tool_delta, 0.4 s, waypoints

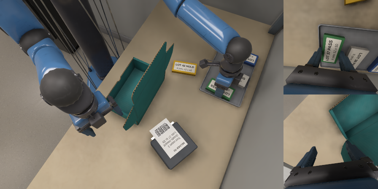R -149 512 124, 12 99 -7, 80 -6 60, 94. L 283 652 288, 15 98 -10, 56 0 83, 56. Base. Camera 679, -6 92 38, 100 7 0

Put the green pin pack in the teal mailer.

R500500500 L488500429500500500488 B500500500
